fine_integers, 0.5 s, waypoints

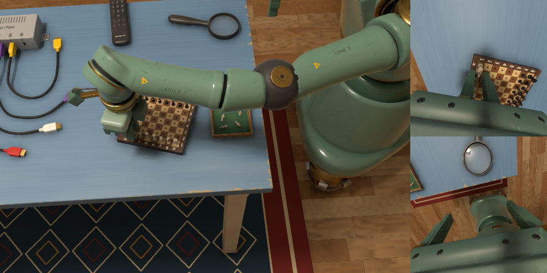R 409 54 914, 0 0 -100, 0 -100 0, 110. L 733 341 819, 0 0 -100, -28 -96 0, 16. Camera 583 780 1600, -1 -47 -88, -100 6 -2
40890,5411,91392,31393,-20,-29,11000,73335,34102,81902,31074,-4403,28,1576

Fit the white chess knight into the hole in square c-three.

40882,5396,91408,31394,-22,-26,11000,73325,34135,81321,31077,-4418,34,1576
